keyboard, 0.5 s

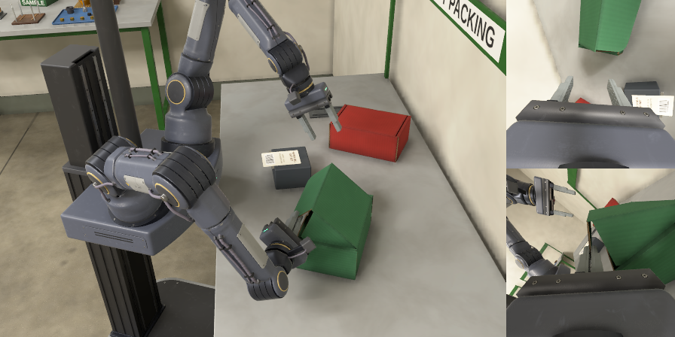R 56 838 1012, 33 0 94, 66 71 -23, 2. L 147 730 1235, 44 89 -15, -85 46 26, 65. Base. Camera 986, -3 56 83, 100 6 0

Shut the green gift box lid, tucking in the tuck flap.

R> a8 r38 w3 i12 j34 z24 L> e1
